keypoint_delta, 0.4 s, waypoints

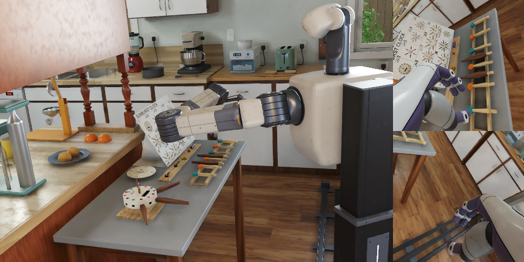R 542 577 1876, 0 100 0, -32 0 95, 33, tips 15 23 125, 23 70 126, 6 71 126, -10 40 66, -21 39 60. L 32 576 1772, -8 100 -2, 19 0 -98, 32, tips 15 -24 124, 24 -70 125, 6 -70 125, -10 -40 66, -21 -39 59. Base. Camera 1593, -2 30 95, 100 8 0

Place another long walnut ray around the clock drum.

R500500500502500496499500505t500500500m500500500r500500500l500500500 L534507654432491512468491522t500500500i500501500m500501500r500500500l499500500 B500500500
